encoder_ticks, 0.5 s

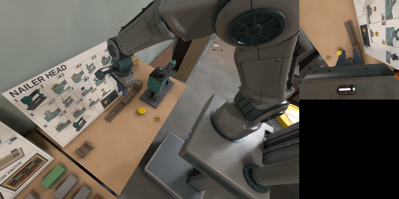R joints -52 41 -43 108 38 47 89, 517 160 168, -1 -1 -100, 98 -20 -1, 22. Torso joints 595. Base. Camera 253 453 650, 24 -56 -79, -81 -57 16
1459,2518,1557,3281,2482,2577,3064,22,595,0,0,2048

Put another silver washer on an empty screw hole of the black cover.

1516,2651,1677,3198,2542,2498,2981,22,595,0,0,2048
